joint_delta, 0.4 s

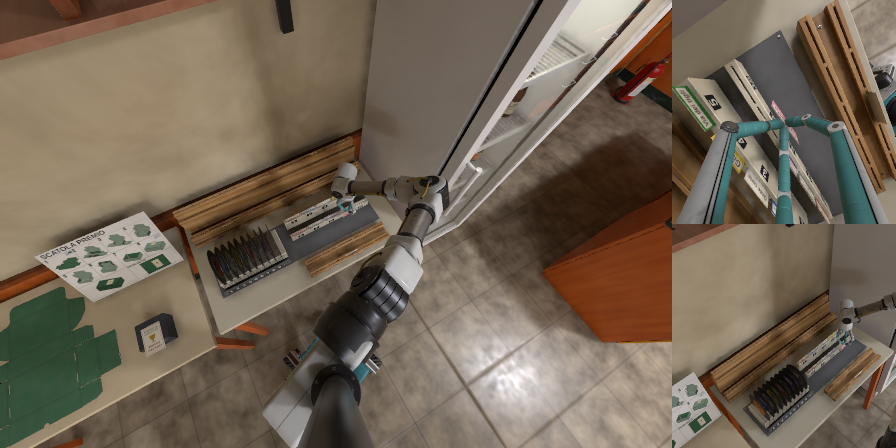R joints 24 77 -56 97 72 -66 -80, 388 -574 95, -7 -4 -100, -19 98 -2, 0, tips 0 -5 198, 7 4 198, -4 3 199. Torso joints 530. Base. Head -49 64. Camera 15 -60 1269, 29 -32 -90, -75 -66 0

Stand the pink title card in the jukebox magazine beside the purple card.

R498483496480486504498501t500508497i489494495m513492494 B500500500 E501500
